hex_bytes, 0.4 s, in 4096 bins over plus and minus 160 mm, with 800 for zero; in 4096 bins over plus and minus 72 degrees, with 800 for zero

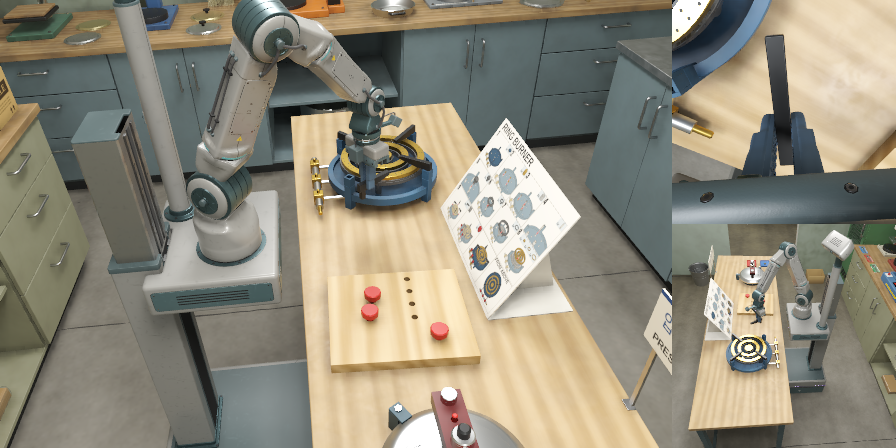R 42 772 1188, 0 100 -1, 62 -1 -78, 11. Base. Camera 922, -3 60 80, 100 5 0

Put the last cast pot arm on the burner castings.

9EC3827918027FD6F1FF6800800800
